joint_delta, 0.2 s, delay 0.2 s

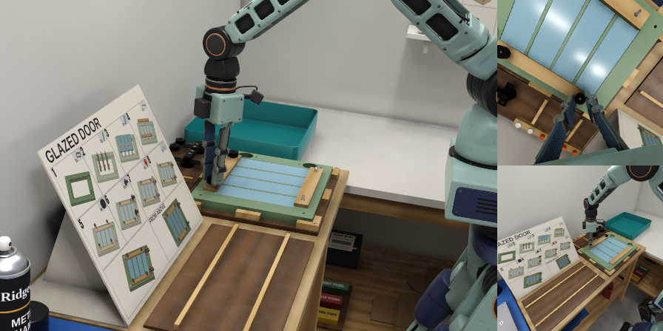R joints -22 47 -27 91 27 49 117, 575 30 903, 0 1 -100, -74 67 0, 22. Torso joints 393. Base. Camera 198 1592 1534, 18 -92 -35, -97 -22 9

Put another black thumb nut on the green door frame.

R498500498500502500508511 B500500500
